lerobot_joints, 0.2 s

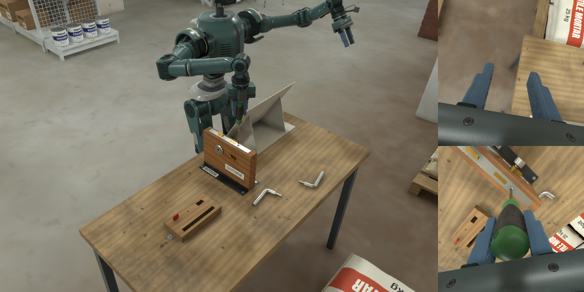R joints 105 60 -92 90 -83 101 -115, 482 -357 368, 0 0 -100, 57 82 0, 33. L joints 88 64 -57 97 -105 91 28, 544 380 466, 57 0 -82, 1 -100 0, 43. Torso joints 498. Base. Camera 1282 -1297 1131, -56 57 -60, 72 70 0
{"right_j1.pos": 104.9, "right_j2.pos": 59.9, "right_j3.pos": -92.0, "right_j4.pos": 89.7, "right_j5.pos": -82.9, "right_j6.pos": 100.8, "right_j7.pos": -114.9, "right_grip.pos": 30, "left_j1.pos": 88.3, "left_j2.pos": 64.4, "left_j3.pos": -57.1, "left_j4.pos": 96.6, "left_j5.pos": -105.1, "left_j6.pos": 91.0, "left_j7.pos": 28.1, "left_grip.pos": 39, "t1.pos": 498.4, "forward.pos": 0.0, "left.pos": 0.0, "turn_left.pos": 0.0}

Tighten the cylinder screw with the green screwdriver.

{"right_j1.pos": 105.3, "right_j2.pos": 60.2, "right_j3.pos": -93.2, "right_j4.pos": 89.9, "right_j5.pos": -82.7, "right_j6.pos": 99.8, "right_j7.pos": -117.8, "right_grip.pos": 0, "left_j1.pos": 88.4, "left_j2.pos": 64.4, "left_j3.pos": -57.1, "left_j4.pos": 96.6, "left_j5.pos": -105.1, "left_j6.pos": 91.1, "left_j7.pos": 28.1, "left_grip.pos": 39, "t1.pos": 498.3, "forward.pos": -0.1, "left.pos": -0.3, "turn_left.pos": 0.0}
